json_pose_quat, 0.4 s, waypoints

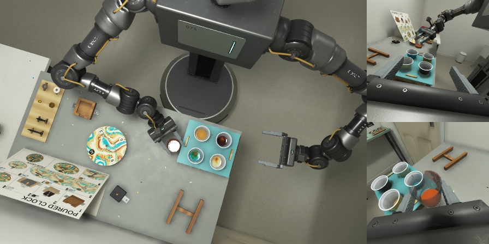R 483 -17 144, 53 69 -50, 79 -61 0, 56. L 385 323 203, 10 -99 -14, -99 -10 0, 110. Base. Camera 529 22 1344, -13 -3 -99, -29 96 1
{"right": {"position": [0.483, -0.017, 0.144], "rotation": [0.222, -0.777, -0.383, -0.448], "gripper": 0.056}, "left": {"position": [0.385, 0.323, 0.203], "rotation": [0.439, 0.559, -0.506, 0.488], "gripper": 0.110}, "base": [0.000, 0.000, 0.000]}

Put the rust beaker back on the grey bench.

{"right": {"position": [0.544, -0.082, 0.094], "rotation": [0.210, -0.787, -0.362, -0.454], "gripper": 0.051}, "left": {"rotation": [0.437, 0.561, -0.507, 0.487]}, "base": [0.000, 0.000, 0.001]}
